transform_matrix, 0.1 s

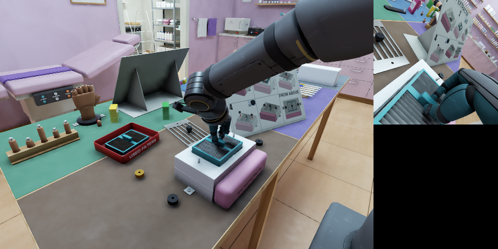R 463 -38 110, 4 -7 -100, 6 -100 7, 1, tips 13 30 104, 13 50 105, 6 38 53. Base. Camera 182 385 428, 61 -63 -47, -71 -70 2
matrix: 0.998 0.057 0.036 0.463 0.059 -0.996 -0.066 -0.038 0.032 0.068 -0.997 0.110; gripper: 0.001; thumb: 0.013 0.030 0.104; index: 0.013 0.050 0.105; middle: 0.006 0.038 0.053
base: 0.000 0.000 0.000

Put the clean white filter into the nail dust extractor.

matrix: 0.998 0.056 0.035 0.462 0.059 -0.996 -0.067 -0.038 0.031 0.069 -0.997 0.103; gripper: 0.000; thumb: 0.015 0.039 0.101; index: 0.015 0.039 0.101; middle: 0.006 0.038 0.052
